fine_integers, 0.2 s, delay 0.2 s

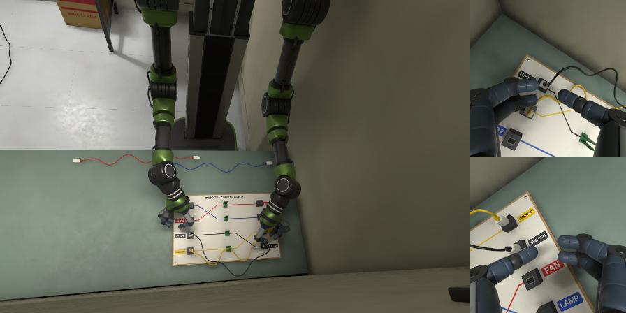R 645 -178 60, 57 -10 -82, -40 -90 -17, 24, tips 0 -21 130, 12 20 130, -12 20 131. L 720 179 101, 57 11 -81, 40 -90 17, 24, tips 0 21 129, 12 -20 131, -12 -20 131. Base. Camera 844 -161 1162, -40 20 -89, 8 98 18
64490,-17826,5958,-28743,6909,-9341,2444,0,-2138,12958,1152,2043,13025,-1152,1990,13074,71991,17873,10077,28787,6948,9453,2393,0,2104,12928,1151,-2028,13075,-1152,-1971,13059,0,0,0

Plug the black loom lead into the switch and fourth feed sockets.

65118,-14428,4985,-28745,6909,-9340,2447,0,-2175,12971,1151,2052,13017,-1152,2000,13066,72462,17796,6969,28788,6950,9447,2437,0,2122,12919,1152,-2019,13083,-1152,-1980,13051,0,17,4
